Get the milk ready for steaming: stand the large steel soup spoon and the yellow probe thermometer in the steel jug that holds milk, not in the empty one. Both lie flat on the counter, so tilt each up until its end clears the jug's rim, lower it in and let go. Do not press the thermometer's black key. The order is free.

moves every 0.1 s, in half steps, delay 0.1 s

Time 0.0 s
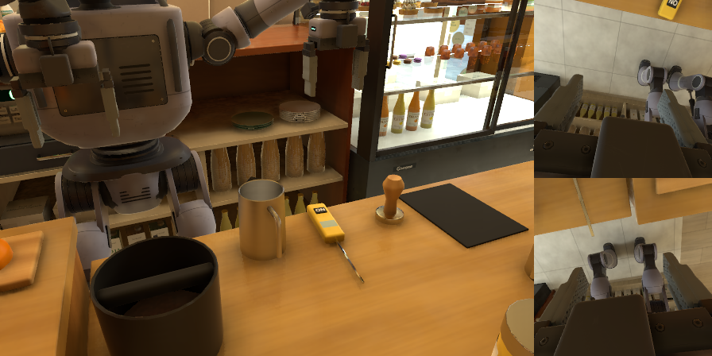C528 R429552387500600500406500465094e358507390 L532550440501600499406500465094e532500513

hold
L502502501
L503506507500498500500
L506516513499496502500
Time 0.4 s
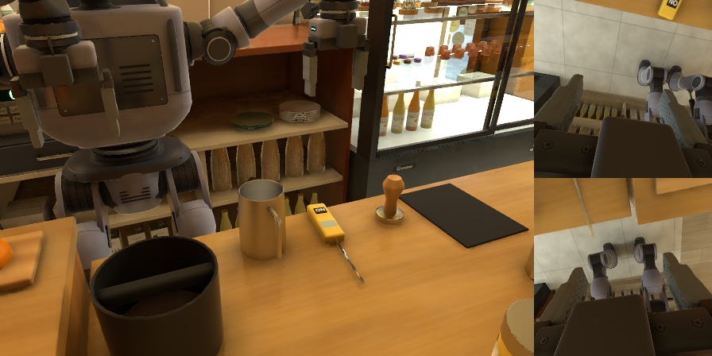C528 R429552387500600500406500465094e358507390 L532551440501600499406500465094e532500513

L511526521496492502500
L512538523496490502500
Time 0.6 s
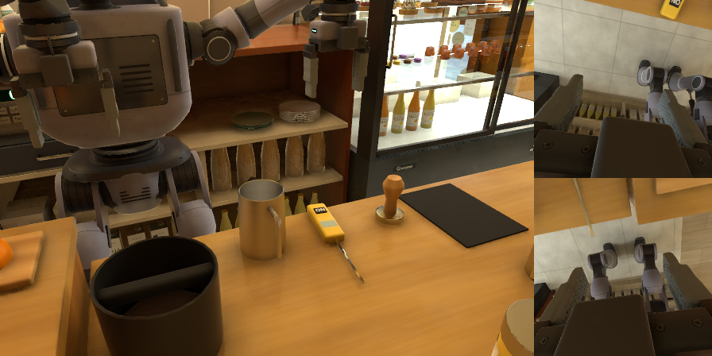C528 R429552387500600500406500465094e358507390 L532552442500600499407500464094e533502514

L506550525495490504500
L499558521494490506500
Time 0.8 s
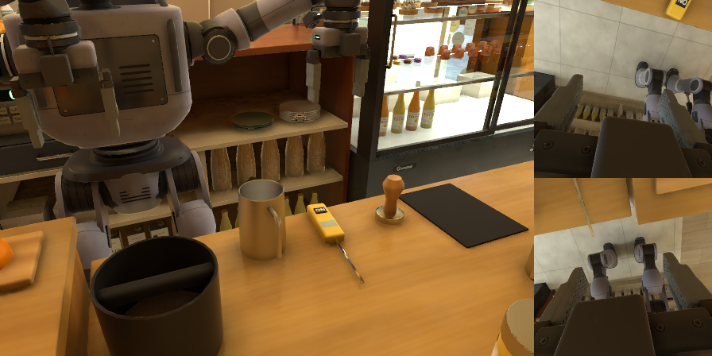C528 R429552387500600500406500465094e358507390 L534556444499600497408498460094e534507518

L489566514493494508500
L472570504492496509500e513586517
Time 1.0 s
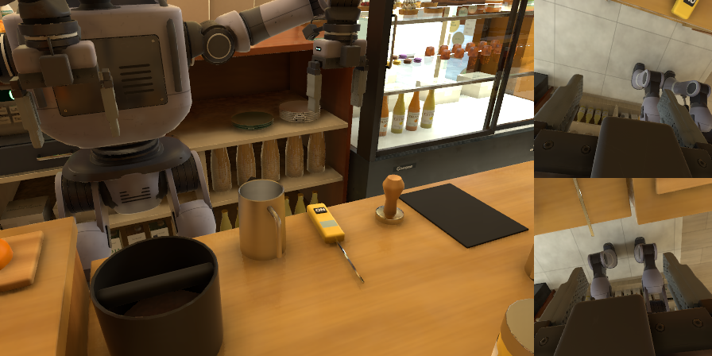C528 R429552387500600500406500465094e358507390 L534562447497600495410495457094e536515521

L456570492489500510500e510592506
L441562478488504509500e510600492
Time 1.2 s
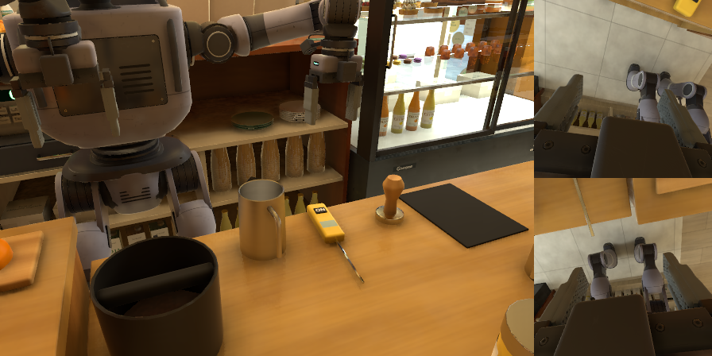C528 R429552387500600500406500465094e358507390 L531570447494599492411491455094e538525523

L429554466485508510500e504600479
L420544458483510508500
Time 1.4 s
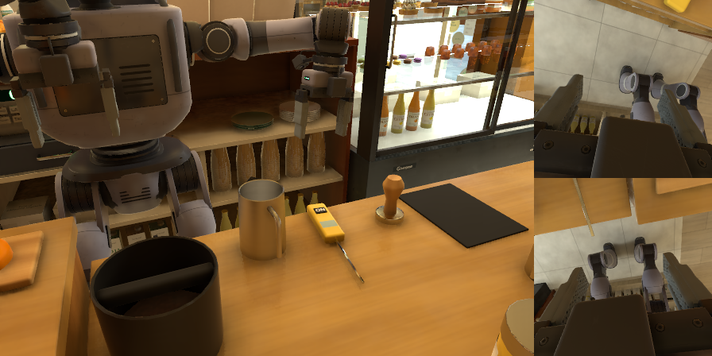C528 R429552387500600500406500465094e358507390 L527576446491599488411487456094e538536523

L417530456482512506500
L415516455482514506500
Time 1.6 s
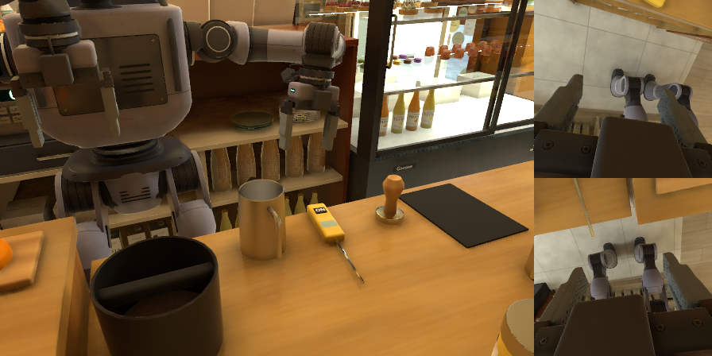C528 R429552387500600500406500465094e358507390 L517582441487597481410480461094e538546520

L422508459482514506500
L432500466484512504500
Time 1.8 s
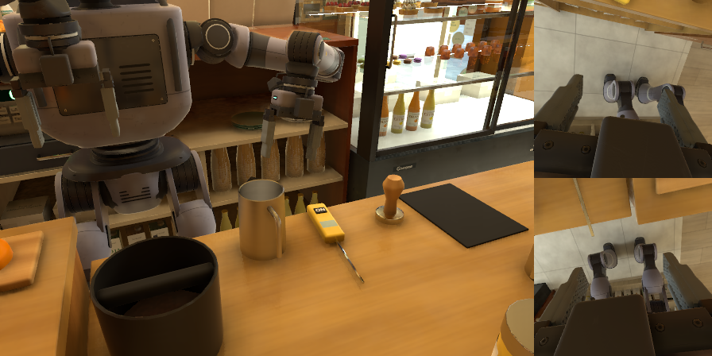C528 R429552387500600500406500465094e358507390 L507584436484596476408476468094e538554514

L446496474487510502500
L464496483492508502500
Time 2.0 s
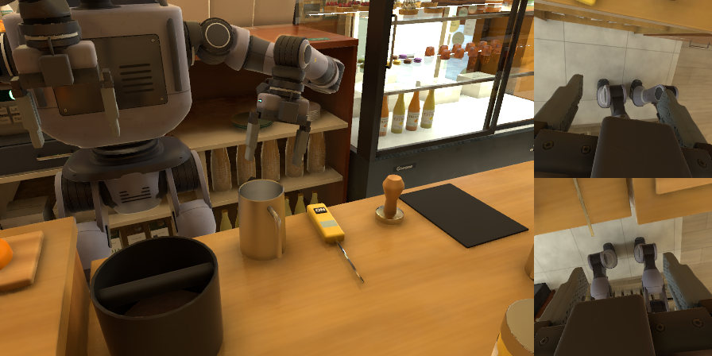C528 R429552387500600500406500465094e358507390 L500585432481594471407473474094e537560509

L482498491
hold
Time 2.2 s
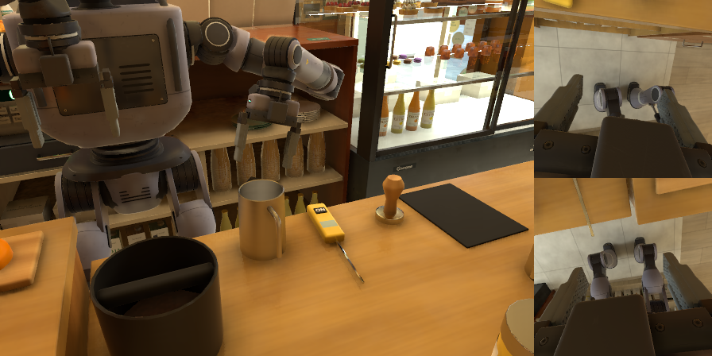C528 R429552387500600500406500465094e358507390 L496584430480593468407472477094e536562506

L498500499
hold
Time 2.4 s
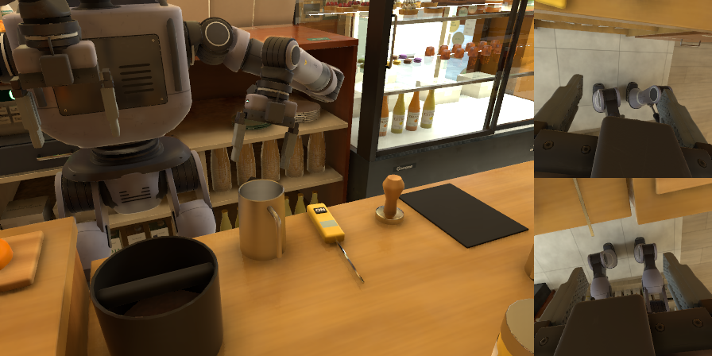C528 R429552387500600500406500465094e358507390 L495584429479593468407472478094e536563506

hold
L480504488497500498489
L457510471495498497478
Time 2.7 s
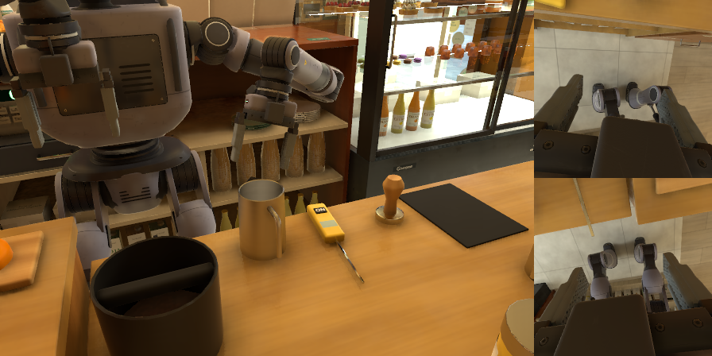C528 R429552387500600500406500465094e358507390 L495584429479593468407472478094e536563505

L434516455491496492500
L420516447487494487468
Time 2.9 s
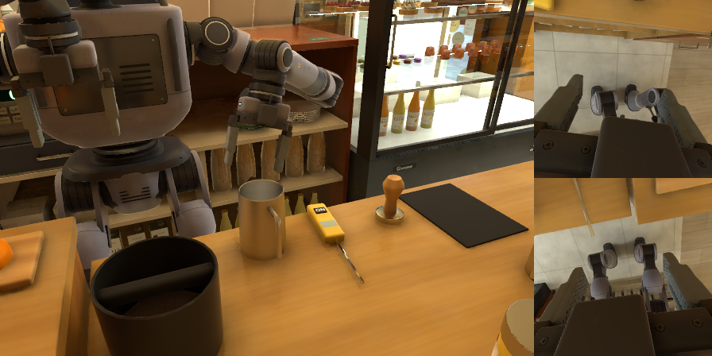C528 R429552387500600500406500465094e358507390 L490585426481592466407472478094e534566500

L415514444484492483500
L413514442483492482489
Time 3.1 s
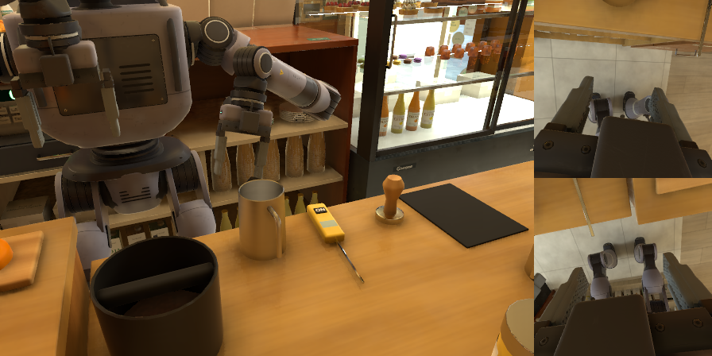C528 R429552387500600500406500465094e358507390 L482587420486591462406476477062e530572490

L414516441481492481500
L414514441479492480489e440508403
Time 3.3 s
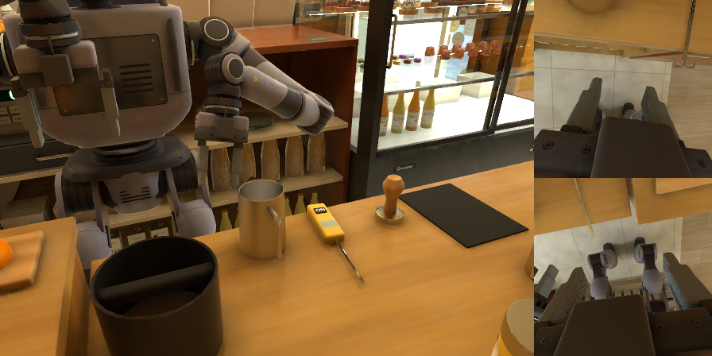C528 R429552387500600500406500465094e358507390 L473589414493590456405481475051e524576478

L418514443477490479500e437496408
L423516442476490478500e427502420
